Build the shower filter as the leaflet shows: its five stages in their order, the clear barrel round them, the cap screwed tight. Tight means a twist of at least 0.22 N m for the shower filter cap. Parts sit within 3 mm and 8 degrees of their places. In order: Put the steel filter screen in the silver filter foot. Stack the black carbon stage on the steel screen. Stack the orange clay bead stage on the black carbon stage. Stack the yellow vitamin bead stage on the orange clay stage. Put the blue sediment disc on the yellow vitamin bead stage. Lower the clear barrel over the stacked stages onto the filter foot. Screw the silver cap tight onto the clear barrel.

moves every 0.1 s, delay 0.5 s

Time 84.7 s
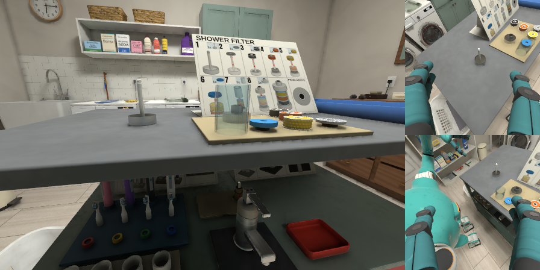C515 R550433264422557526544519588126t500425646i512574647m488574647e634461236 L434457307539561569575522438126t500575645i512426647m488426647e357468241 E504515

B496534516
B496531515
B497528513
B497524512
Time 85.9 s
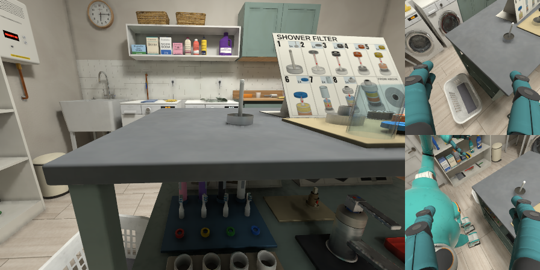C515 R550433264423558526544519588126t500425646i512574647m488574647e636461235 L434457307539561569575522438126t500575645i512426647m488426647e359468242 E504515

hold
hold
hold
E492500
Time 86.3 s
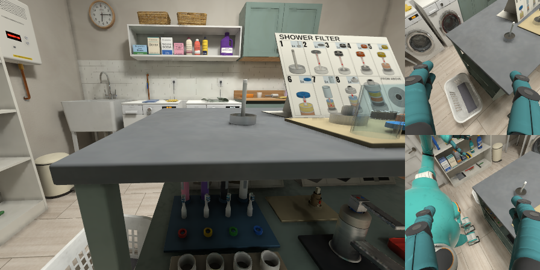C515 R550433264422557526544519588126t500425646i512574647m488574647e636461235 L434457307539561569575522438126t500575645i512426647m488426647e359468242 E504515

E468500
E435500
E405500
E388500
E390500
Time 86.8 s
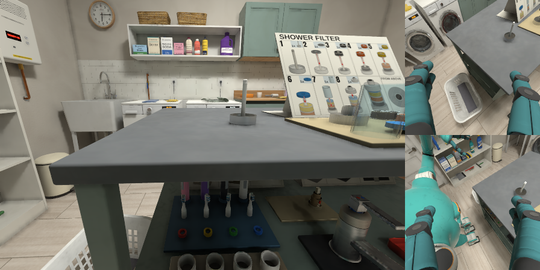C515 R550433265422557526543519588126t500425646i512574647m488574647e636461235 L433457307539561569576522438126t500575645i512426647m488426647e359468241 E504515

E411500
E445500
hold
hold
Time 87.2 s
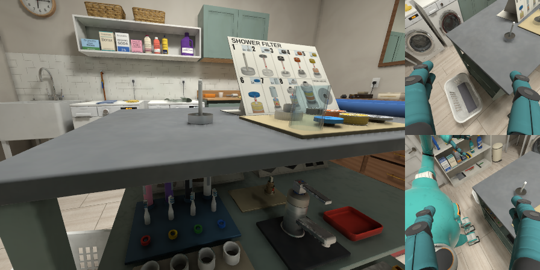C515 R535433280418557499512519597126t500425646i512574647m488574647e625461280 L411457281514561578592522467126t500575645i512426647m488426647e361468195 E485515

hold
hold
hold
hold
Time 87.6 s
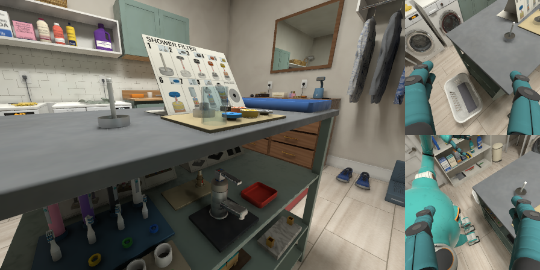C515 R517433288422557474482519597126t500425646i512574647m488574647e603461316 L398457252490561579598522496126t500575645i512426647m488426647e377468155 E467515

R501504507499502499500t500505500i500495500m500495500
R503510516499504497500t500512500i500488500m500488500
R505518527498507494500t500511500i500489500m500489500
R507524536496511492500t500510499i500490499m500490499
R509528542496513491500t500507499i500490499m500490499
R509530545496514490500t500506500i500489500m500489500
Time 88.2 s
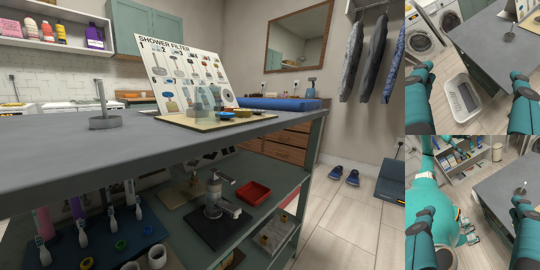C515 R516433288423558474481519596126t500425646i512573647m488573647e602461317 L398457251489561578598522497126t500575645i512426647m488426647e378468154 E467515

R509530545495515489500t500506500i500488500m500488500
R510530545495515489500t500507500i500487500m500487500
R510530544496515489500t500507500i500488500m500488500
R510529543496516489500t500508500i500495500m500495500e509498492
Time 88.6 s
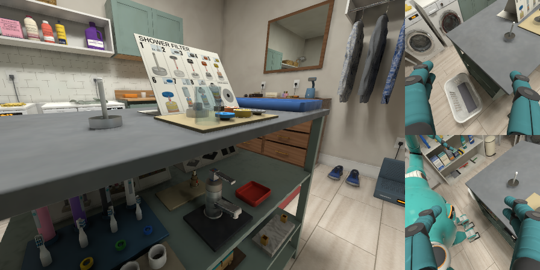C515 R519442301425563480495525597103t500439646i512559647m488559647e602469318 L398457251489561578598522497126t500575645i512426647m488426647e378468154 E467515

R509528541496516488500t500509500i500495500m500495500e513491489
R509527539496516488500t500509500
R509526537495515489500t500499500i500499500m500499500
R509525536495515489500t500507499i500492499m500492499
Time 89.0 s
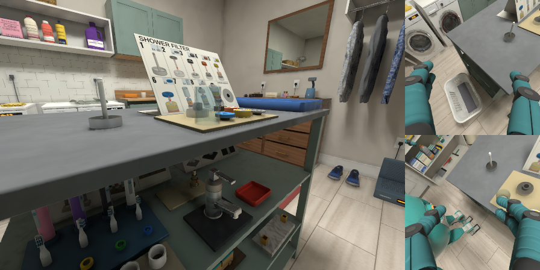C515 R523455321432573490520531593080t500447645i512544646m488544646e604474316 L398457251489561578598522497126t500575645i512426647m488426647e378468154 E467515

R509523532496516489500t500503500i500499500m500499500
R508521529497516490500t500505500
R507519526497516490500
R506517523497516490500
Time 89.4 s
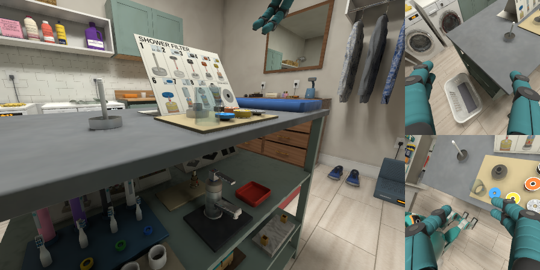C515 R528467338445583499546532583065t500457646i512539647m488539647e607471313 L398457251489561579598522497126t500575645i512426647m488426647e378468154 E467515

R506514519497514491500
R505511515498512493500e497465491
R505510513498511494500e494450483
R506511515498512493500e483439482
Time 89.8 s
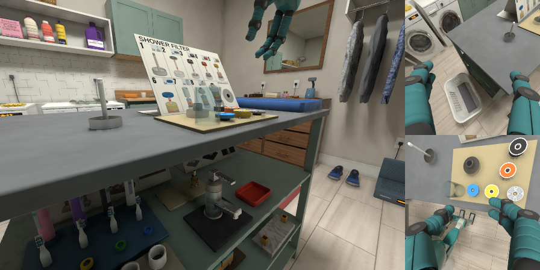C515 R532477352458591504567528568059t500460645i512537646m488537646e607462312 L398457251489561578598522497126t500575645i512426647m488426647e378468154 E467515

R505513518497514491500
R506518520497516491500
R506523521497516491500
R506527517497516491500
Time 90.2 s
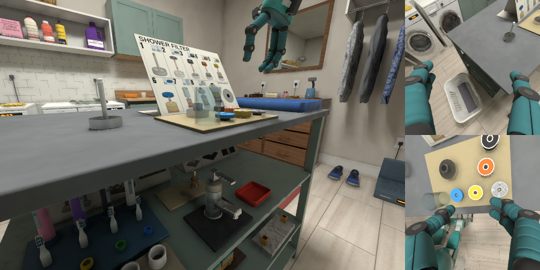C515 R535483360471596506583522552059t500461645i512537646m488537646e606445307 L398457251489561578598522497126t500575645i512426647m488426647e378468154 E467515

R504531512497516490500
R502527506498512492500e480500510
R501518502499507496500e492505508
R501509501499504498500e498504504
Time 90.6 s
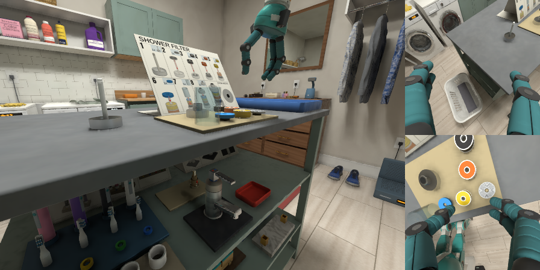C515 R539490367485599506594512532059t500461645i512537646m488537646e593427306 L398457251489561578598522497126t500575645i512426647m488426647e378468154 E467515

Re499501501
hold
hold
hold
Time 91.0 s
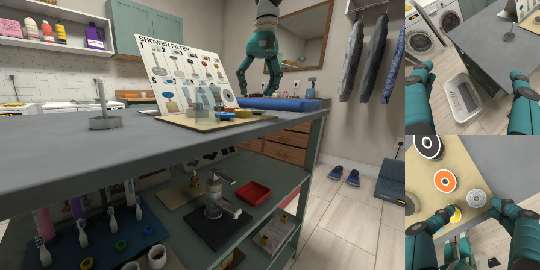C515 R540502371499600504599501513059t500461645i512537646m488537646e583426310 L398457251489561578598522497126t500575645i512426647m488426647e378468154 E467515

hold
R503507499
R506513499
R505517500
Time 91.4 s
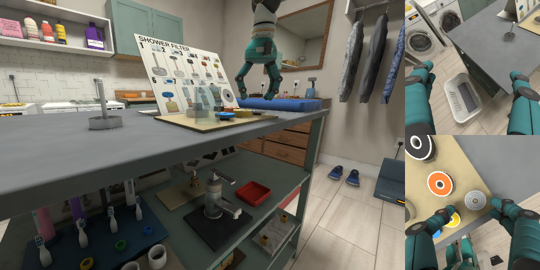C515 R540503372500600503599500511059t500461645i512537646m488537646e583426311 L398457251489561578598522497126t500575645i512426647m488426647e378468154 E467515

R502517500
R500517500
R500514500
R500509500
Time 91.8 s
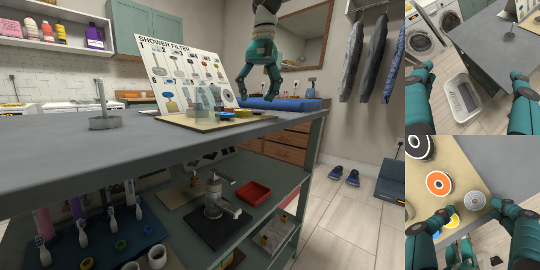C515 R542506371500600503599500511059t500461645i512537646m488537646e584427311 L398457251489561578598522497126t500575645i512426647m488426647e378468154 E467515

hold
hold
hold
Re505504500
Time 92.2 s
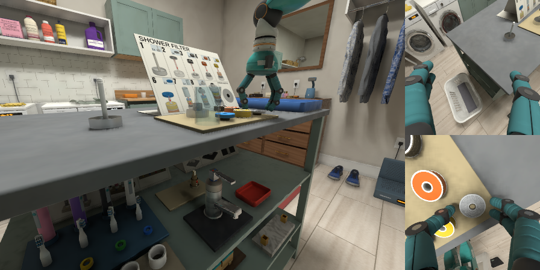C515 R542513371500600503599500511059t500461645i512537646m488537646e583429312 L398457251489561578598522497126t500575645i512426647m488426647e378468154 E467515

Re510510502
Re512514503
Re512515503
Re511515503
Re510514502
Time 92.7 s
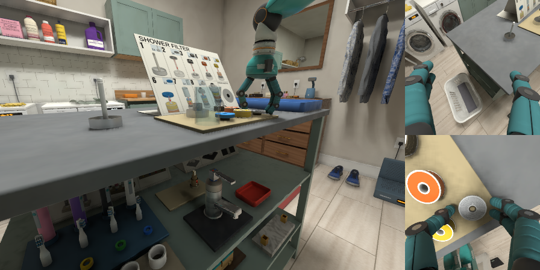C515 R542514371500600503599500511059t500461645i512537646m488537646e584430313 L398457251489561578598522497126t500575645i512426647m488426647e378468154 E467515

Re509514502
hold
R501500500e506509501
Re505510502
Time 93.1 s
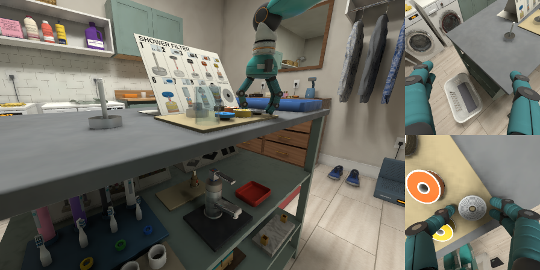C515 R542514371500600503599500511059t500461645i512537646m488537646e588436314 L398457251489561578598522497126t500575645i512426647m488426647e378468154 E467515

Re506511501
hold
Re504508501
hold
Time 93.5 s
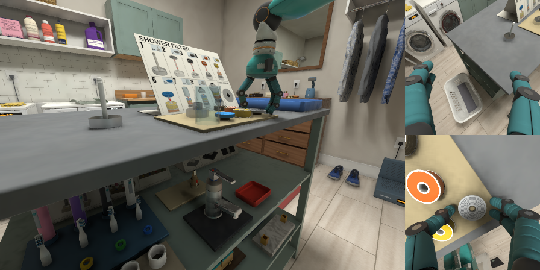C515 R542513371500600503599500511059t500461645i512537646m488537646e591440315 L398456251489561578598522497126t500575645i512426647m488426647e378468154 E467515

hold
hold
hold
Rt500504500i500496500m500496500
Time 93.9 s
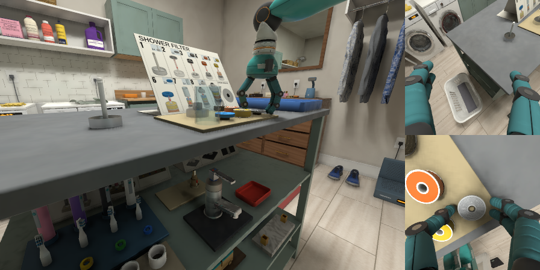C515 R542513371500600503599500511059t500461645i512537646m488537646e593444315 L398456251489561578598522497126t500575645i512426647m488426647e378468154 E467515

Rt500512500i500488500m500488500
Rt500512500i500488500m500488500
Rt500501500i500499500m500499500
Rt500504498i500498499m500498499
Rt500510497i500494498m500494498
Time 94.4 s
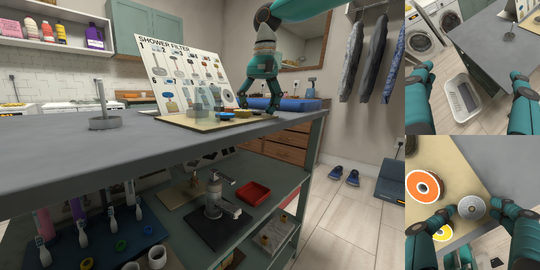C515 R542514371500600503599500511058t500462645i512537647m488537647e593445316 L398457251489561578598522497126t500575645i512426647m488426647e378468154 E467515

R500499500t500513497i500490498m500491498
R500492500
R500484500501500500500t500513497i500490498m500490498
R500475499506500501500
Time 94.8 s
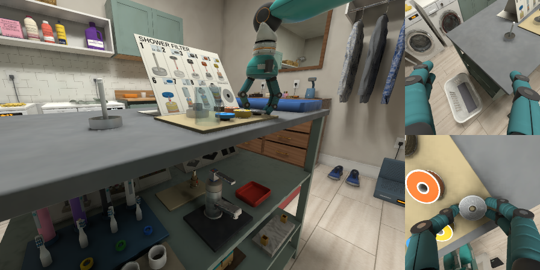C515 R542514371500600503599500511044t500469645i512530647m488530647e593445316 L398457251489561578598522497126t500575645i512426647m488426647e378468154 E467515

R500468498511500501500
R499461496514500502500
R498458493516500502500
R495459490516500502500
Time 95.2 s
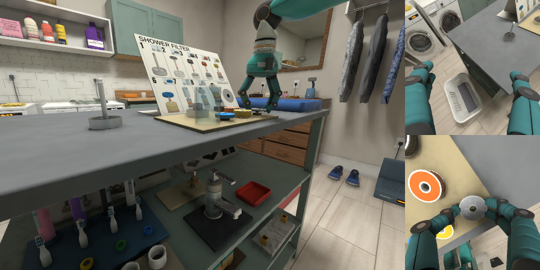C515 R542511371500600504599500511040t500471645i512528646m488528646e594444315 L398457251489561578598522497126t500575645i512426647m488426647e378468154 E467515

R493464489515499502500
R493472489512499501500
R494482491508500501500
R496491496504500501500
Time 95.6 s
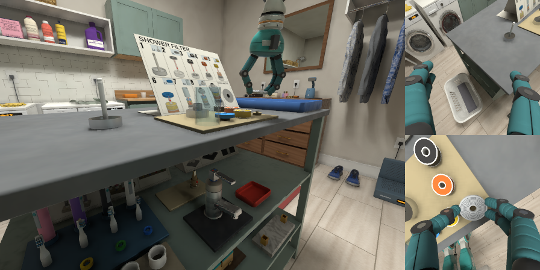C515 R541495370497597523599500511040t500471645i512528646m488528646e601444310 L398457251489561578598522497126t500575645i512426647m488426647e378468154 E467515

R499497499501500500500
hold
hold
hold
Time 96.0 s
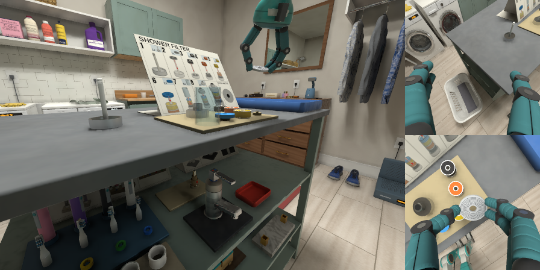C515 R539482366495591541599500512040t500471645i512528646m488528646e605445307 L398457251489561578598522497126t500575645i512426647m488426647e378468154 E467515

hold
R501500500
hold
R502499500500501500500
R503498500
R504498500501501500500
R505498501501501500500
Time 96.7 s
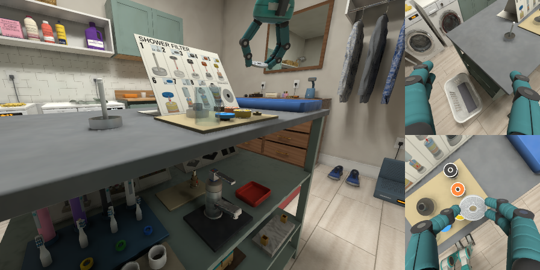C515 R538481366495591542599500512040t500471645i512528646m488528646e606445307 L398457251489561578598522497126t500575645i512426647m488426647e378468154 E467515

R506498501500501500500
R506498500500502500500
R506499500
R505499500500501500500
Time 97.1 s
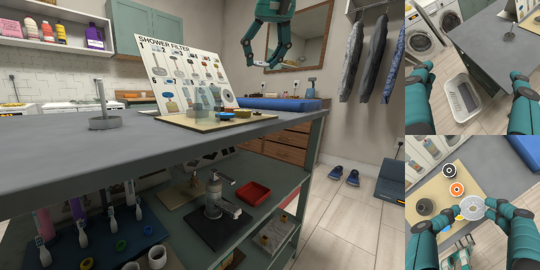C515 R540481366496591542599500511040t500471645i512528646m488528646e606445307 L398457251489561578598522497126t500575645i512426647m488426647e378468154 E467515

R505499500500501500500e503505501
R505499500e502507501
R504499501501501500500e502507502
R503501500e501506502
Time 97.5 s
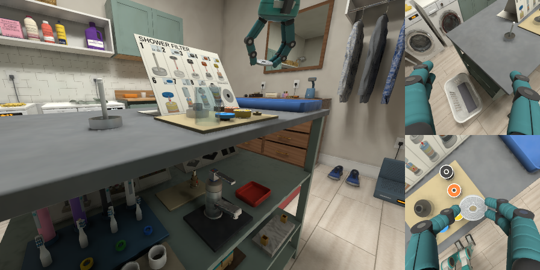C515 R542480366496590543600500508040t500471645i512528646m488528646e607446306 L398457251489561578598522497126t500575645i512426647m488426647e378468154 E467515

R501501500500501500500e501505502
R501502500500501500500e500506503
R499501500e500505503
R497502499e499504503
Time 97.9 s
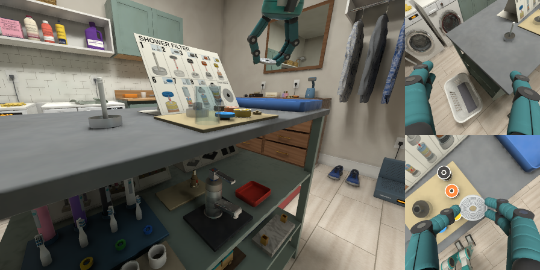C515 R544479366497590543600500507040t500471645i512528646m488528646e608448306 L398456251489561578598522497126t500575645i512426647m488426647e378468154 E467515

R495502499500499500500e498505504
R494502499e498506505
R492501499501498500500e497503505
R491501499501498500500e497501504
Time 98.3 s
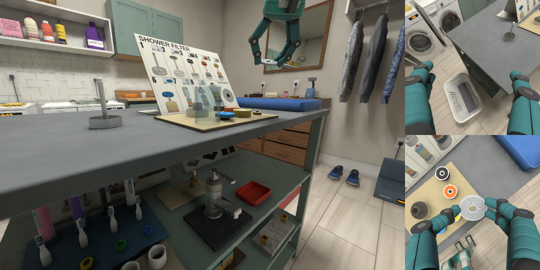C515 R545480366498590543600500506040t500471645i512528646m488528646e609451307 L398457251489561578598522497126t500575645i512426647m488426647e378468154 E467515

R491502499500498500500e496502505
R492500499500498500500e496502505
R492499499500498500500e495505507
R491500498500498500500e494512510
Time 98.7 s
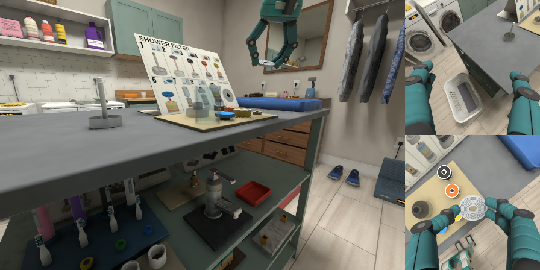C515 R542481366497590544600500508040t500471645i512528646m488528646e607452309 L398457251489561578598522497126t500575645i512426647m488426647e378468154 E467515

R488500498500497500500e491515513
R486499498500496500500e489512513
R484497497501496500500
R484496496501496500500
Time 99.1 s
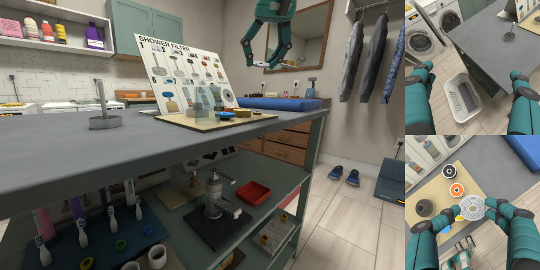C515 R538481365496590544599500510040t500471645i512528646m488528646e606453311 L398457251489561578598522497126t500575645i512426647m488426647e378468154 E467515

R484495496500496500500e489501509
R485495497500496500500e490497507
R487495497500497501500e492496505
R489496497500497501500e494498504
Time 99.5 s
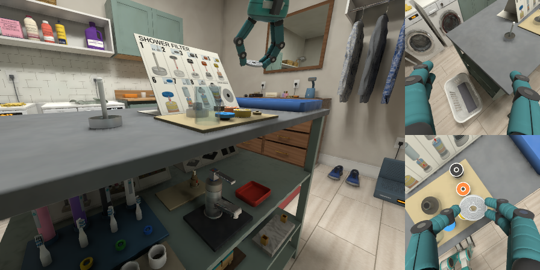C515 R533480364493589544599500516040t500471645i512528646m488528646e601459317 L398457251489561578598522497126t500575645i512426647m488426647e378468154 E467515

R490496497500497500500e495496503
R491495497e494494503
R493496497500498500500
R495497498
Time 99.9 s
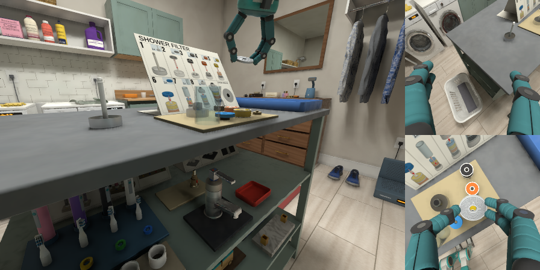C515 R526478363491589544598500521040t500471645i512528646m488528646e597459320 L398457251489561578598522497126t500575645i512426647m488426647e378468154 E467515

R496498499
Re499497500
hold
R500499500501499500500
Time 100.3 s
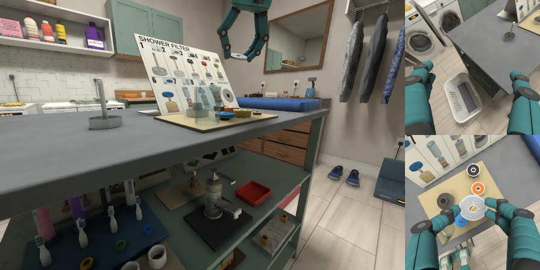C515 R522477362489589544597500524040t500471645i512528646m488528646e594457322 L398457251489561578598522497126t500575645i512426647m488426647e378468154 E467515

hold
R500500500500500500500
hold
R499501500
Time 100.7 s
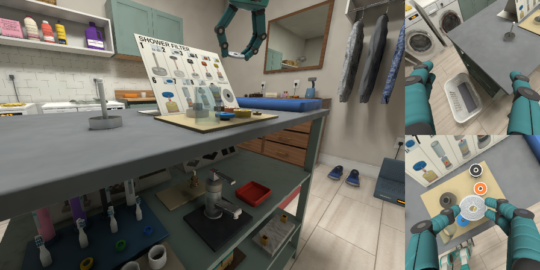C515 R521476362489589544597500525040t500471645i512528646m488528646e594457322 L398457251489561578598522497126t500575645i512426647m488426647e378468154 E467515

R495503499499499500500
R488506499498498500500e492504506
R481508499497496499500e484503510
R472510497496495499500e476505514
R464512495495494498500e470503516 Le500500501
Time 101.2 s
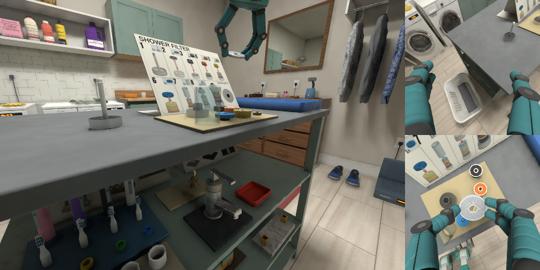C515 R521476361489589544597500525040t500471645i512528646m488528646e594457322 L398457251489561578598522497126t500575645i512426647m488426647e378468154 E467515

R457514492493492498500e464501517
R451513488492491497500e459497516
R446512483492490497500e453493514
R443509479492490496500e450487511
